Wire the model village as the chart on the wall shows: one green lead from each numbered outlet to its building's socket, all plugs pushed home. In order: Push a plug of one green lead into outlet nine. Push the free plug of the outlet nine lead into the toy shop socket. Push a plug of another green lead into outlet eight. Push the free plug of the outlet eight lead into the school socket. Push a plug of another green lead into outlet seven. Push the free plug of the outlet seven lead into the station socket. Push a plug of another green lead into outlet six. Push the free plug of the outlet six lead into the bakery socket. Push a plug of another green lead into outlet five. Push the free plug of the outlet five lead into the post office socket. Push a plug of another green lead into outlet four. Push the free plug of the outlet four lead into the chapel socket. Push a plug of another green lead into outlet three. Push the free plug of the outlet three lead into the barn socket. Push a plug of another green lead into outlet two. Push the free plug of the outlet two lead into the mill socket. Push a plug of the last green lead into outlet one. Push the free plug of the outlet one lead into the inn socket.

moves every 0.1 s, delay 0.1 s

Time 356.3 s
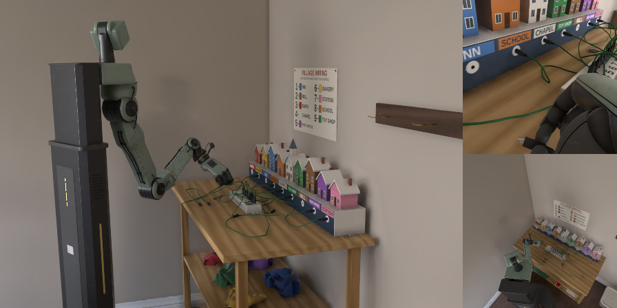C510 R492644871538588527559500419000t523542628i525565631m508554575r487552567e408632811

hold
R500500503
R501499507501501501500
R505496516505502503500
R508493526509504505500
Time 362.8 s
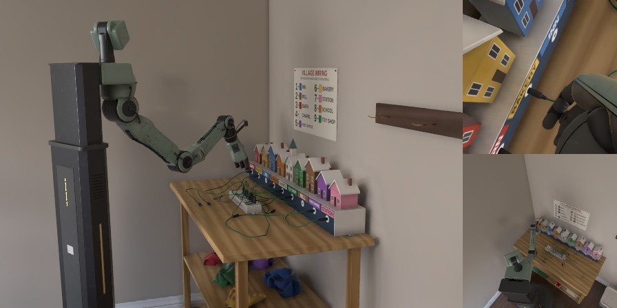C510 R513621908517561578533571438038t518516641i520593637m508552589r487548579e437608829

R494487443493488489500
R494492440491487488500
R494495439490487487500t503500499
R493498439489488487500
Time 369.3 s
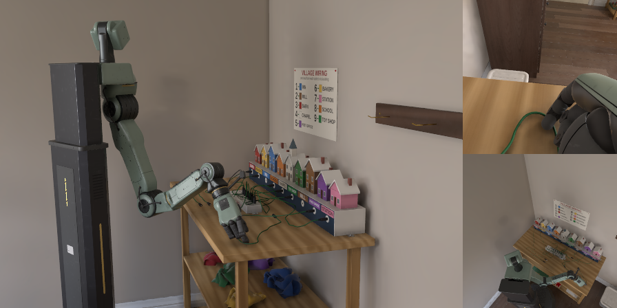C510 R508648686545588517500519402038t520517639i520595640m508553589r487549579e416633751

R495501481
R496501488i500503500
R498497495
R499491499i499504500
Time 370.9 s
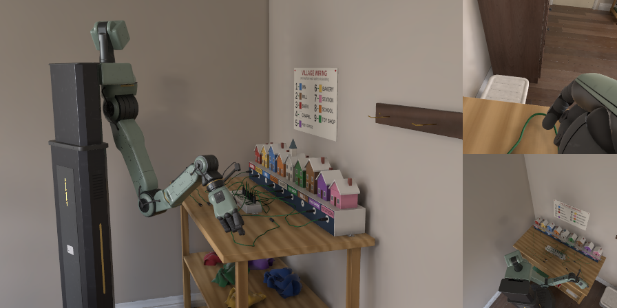C510 R504639684544588520510517402030t521522631i522590632m508553589r487549579e415633749

R490497538497473497500t500509499
R491497538497470497500i501494500
R491497537497469496500i500496500
R491496536497469496500t501500500
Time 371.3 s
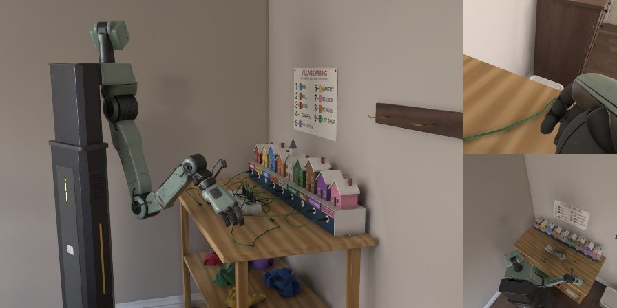C510 R500637701537587532549511414015t522532629i523580631m508553589r487549579e407637754

R492497537497470496500t501500500
R491498539497470496500t500499500
R491501541498470497500t500502499i501496499m500500499r500500499
R492507537498476498500t500501500i500499500m500500501r500500501
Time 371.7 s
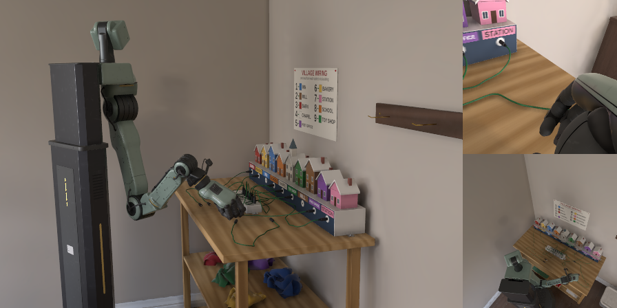C510 R496636719525588541583503444014t522532629i523578631m508553589r487549579e403638757

R493514530499483498500t500502499i500499499m500499500r500499500
R496514517500490499500t500501500i500502500m500500501r500500501
R498511505
R500506500
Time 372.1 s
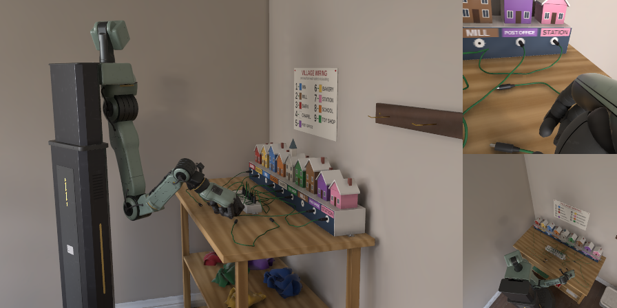C510 R494641729517588543593500463011t522535628i524577630m508552589r487548580e400639761

hold
hold
hold
R503502505
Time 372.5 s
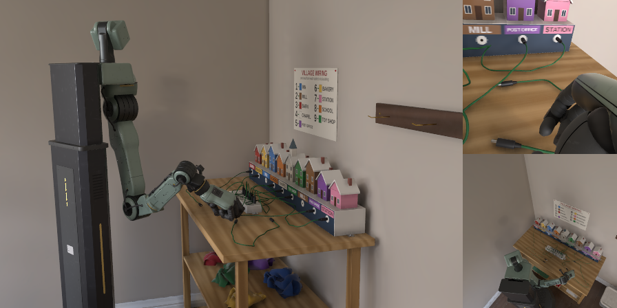C510 R494642729517588544593500463012t522535628i524578630m508553590r487549580e400639761

R507505511
R512509519
R514513523500499500500
R511516517
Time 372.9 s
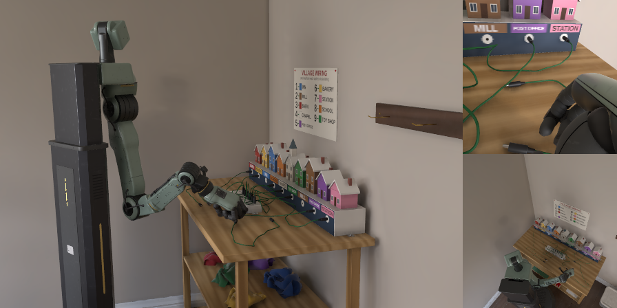C510 R498646737517588544593500464012t522535628i524578630m508553590r487549580e399640764

R506517508
R502513502
R500508501
hold
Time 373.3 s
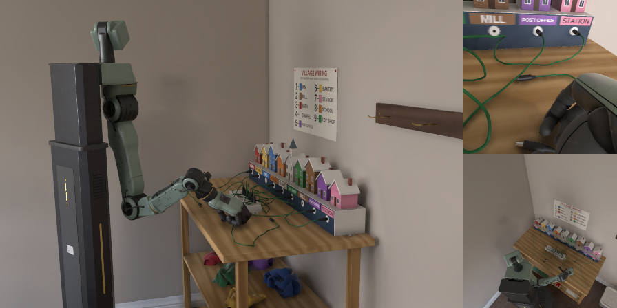C510 R500652739517588544593500464012t522535628i524578630m508553590r487549580e397640765

R499501500
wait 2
R500501500t500501500i500499500
R500502500t500505500i500496500
hold
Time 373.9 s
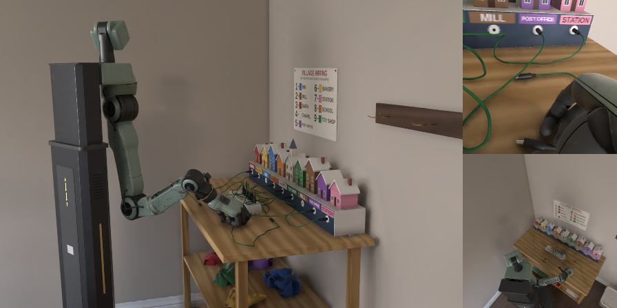C510 R500652739517588544593500464011t523535628i524578630m508553590r487549580e397640766

Ri500495500
Ri500495500
hold
Rt499501500i500495500
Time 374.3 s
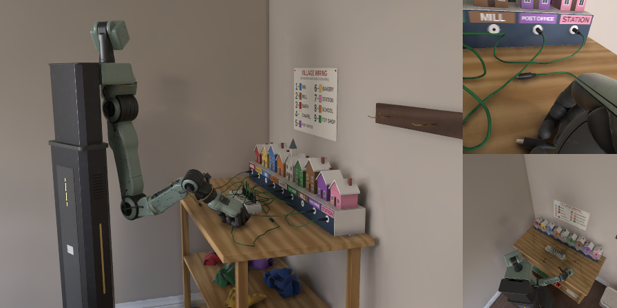C510 R500652739517588544593500464004t523539628i524572630m508553590r487549580e397640766

Rt499502500i500495500
Rt499503500
Rt499504500i500498500
Rt500506498i501494497m500500498r500500498
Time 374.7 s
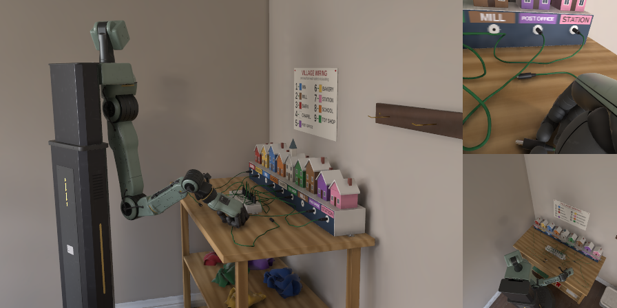C510 R500652739517588544593500464000t523541628i524567631m508553590r487549580e397640766

Rt501512494i503488493m500499496r500500496
Rt502518490i504483488
Ri503484489m500500496r500500496
Rt501519490i502482489m500500496r500500497
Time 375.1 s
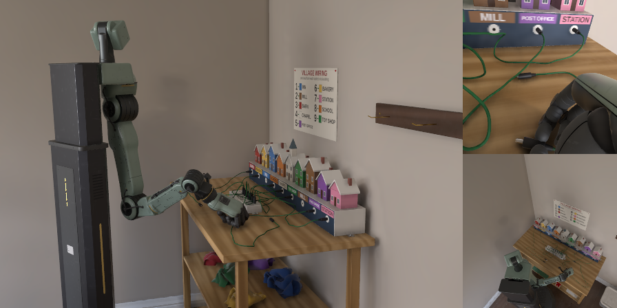C510 R500653739517588544593500464000t523542628i526566630m508552586r487549576e397640766

Rm500500496r500500497
Rt501516492i503484491m500500496r500500497
Rt502518490i504482489m500500496r500501497
R500497501499500499500i503482489m500500496r500501497
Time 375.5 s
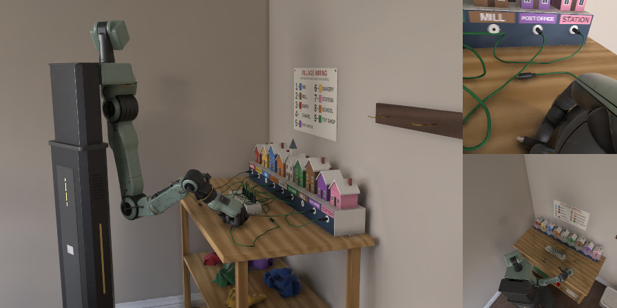C510 R500653738517588544593500464000t523542628i525566630m508552581r487549572e397640766

R500492501499500498500m500500496r500501497
R502480500497501495500t501515492i503486491m500501497r500501497
R504467498495502493500t500511495i501490494m500501497r500501497
R513453494495507491500t500508496i501492495m500501498r500501498
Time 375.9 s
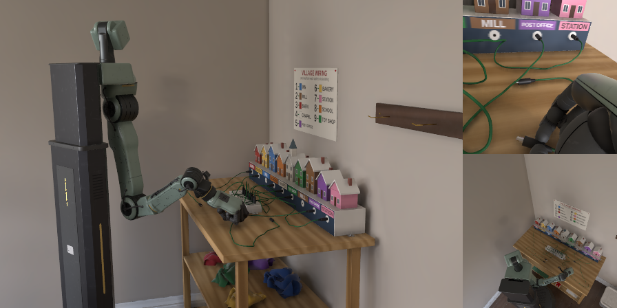C510 R501646738522589540593494463000t523542628i525566631m508553576r487550569e397640766

R523442490497513490500m500501499r500502499
R528436488499516489500t501509495i502491495
R529434487501518487500t501512494i502489494
R528434488504519485500t501514493i502488493m500500501
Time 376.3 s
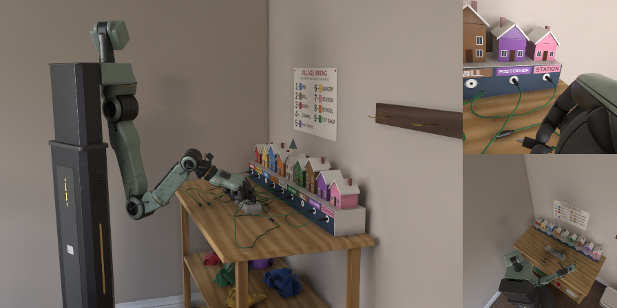C510 R512620733543585530581478446000t523542628i525566631m508554575r487552567e408638761

R526433489506520484500t501515492i503486492
R524432489508520483500t502517491i504484490
R522432490509520481500t502519490i504483489
R518431492511519479500
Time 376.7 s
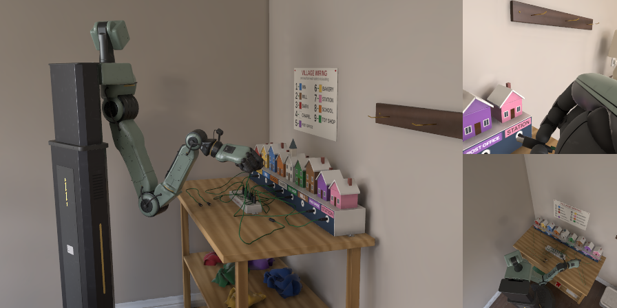C510 R524589727570568521554468422000t523542628i525566631m508554576r487552567e422632757

R514431495512517478500t502519489
R510430496512516476500
R507429498513514475500
R504430499513512475500
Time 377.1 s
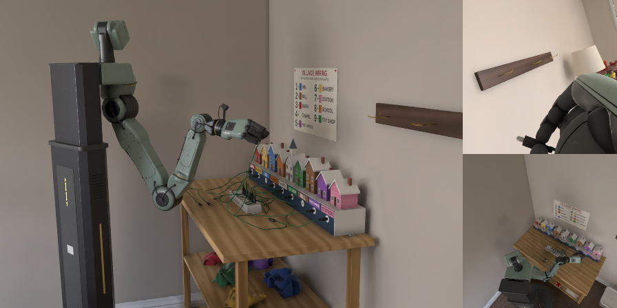C510 R530557724592537510521471407000t523543628i525566631m508554576r487552567e437625757

R502433500513510476500
R501438501512508477500
R501443501510507479500
R501449501508505482500
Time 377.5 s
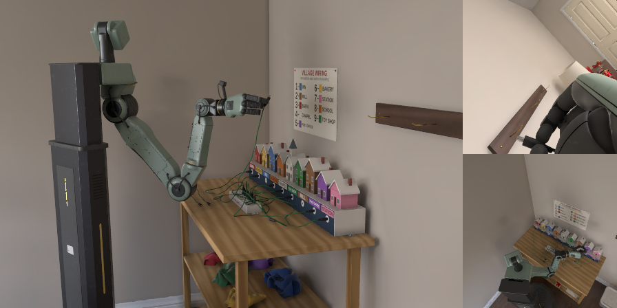C510 R532526724600501500500486401000t523543628i525566631m508554576r487552567e451615760

R500455502507504485500
R500460501507503487500t502517491i504484490
R500462501505503488500t501513493i503488493m500501499r500500499
R500464500503502490500t501508495i502492495
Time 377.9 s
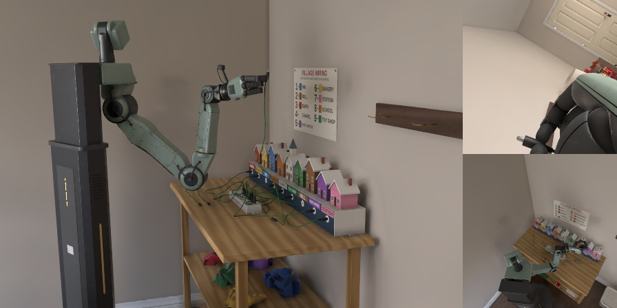C510 R532505724598479493492497400000t523543629i525566631m508554576r487552567e461605762

R500467500502501492500t501509495i501491495m500500499
R500470500501501494500t500509495
R500472500500500496500m500499501r500500501
R500473500500500497500t501509496i500492496m500500501
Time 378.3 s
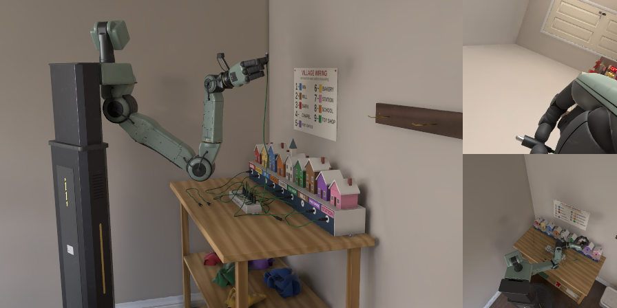C510 R532491724594469491491501400000t523542628i526566631m508554575r487552566e468596762

R500474500500500497500
R500474500499500496500
R500473500499500497500
R499472500500500497500
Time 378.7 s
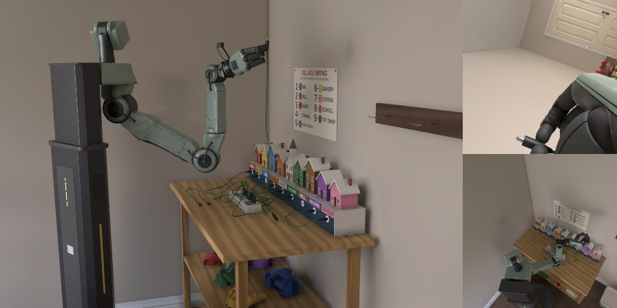C510 R532479724593464491491500400000t523542628i525566631m508554576r487552567e474587761

R499470500500500497500
R500465500499500497500
R500462500499500496500
R499471500
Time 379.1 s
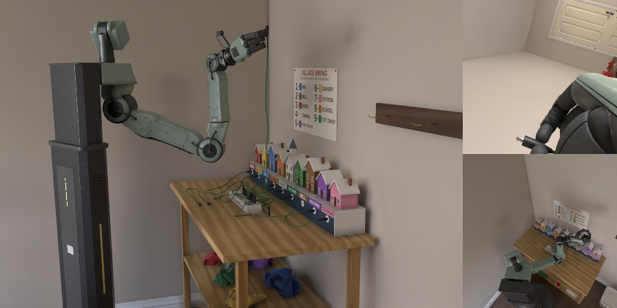C510 R532464724591460492491500400000t523542628i525566631m508554576r487552567e479575760

R499483501
R500493501500500499500
hold
R500500500
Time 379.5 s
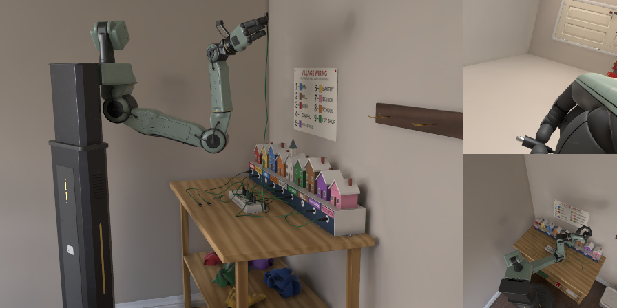C510 R532457724590458491491500400000t523542628i525566631m508554576r487552567e481571760

hold
hold
hold
R499500500498501502500
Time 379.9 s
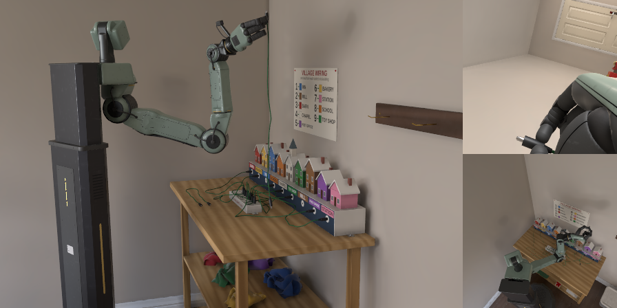C510 R532457724590458492491500400000t523542628i525566631m508554576r487552567e481571760

R499499500496503504500
R497499501494505506500
R495499502492507508500
R494500502491508509500
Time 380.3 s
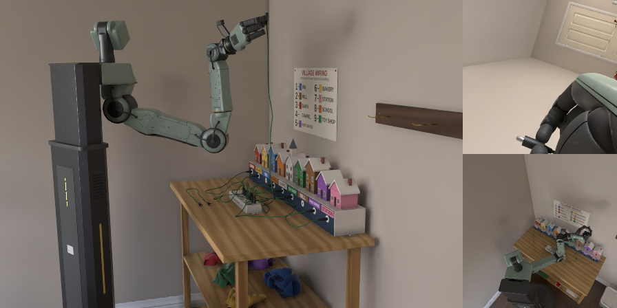C510 R531457724593464489485492401000t523542628i525566631m508554576r487552567e481570761

R495503502491508510500t502509495i502491494
R497511502491508512500t502509496i502492495
R500519501491509514500i502491495
R500522501490509515500t501511495i502489494
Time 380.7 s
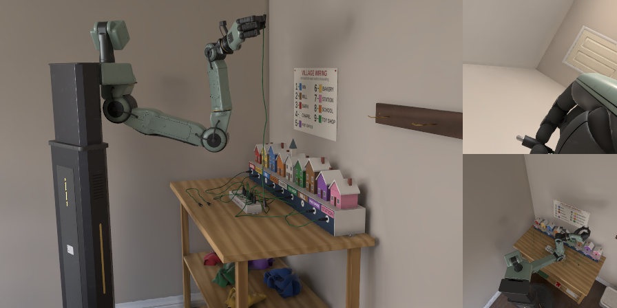C510 R529461724596478481476475406000t523542628i525566631m508554576r487552567e481572763

R500522502490508516500t501513493i502488492
R499522502490508516500t502515492i503486491
R499520503490508516500i503487492
R500516504490508517500t501511495i502489494
